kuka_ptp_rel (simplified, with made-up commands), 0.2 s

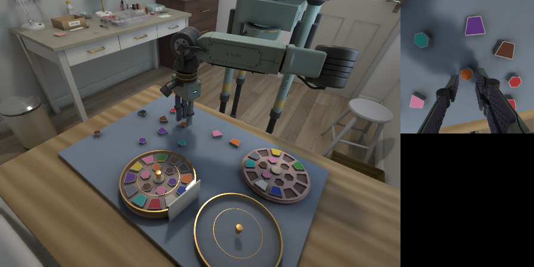R joints -49 105 79 127 72 89 -57, 576 -111 826, 0 0 -100, -40 -92 0, 29. Torso joints 550. Base. Camera 1068 176 1257, -68 -32 -66, -47 88 7

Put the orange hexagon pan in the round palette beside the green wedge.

PTP_REL {A1 0.00, A2 -0.45, A3 0.98, A4 0.27, A5 0.95, A6 -0.54, A7 -0.03}
GRIP(29.0)
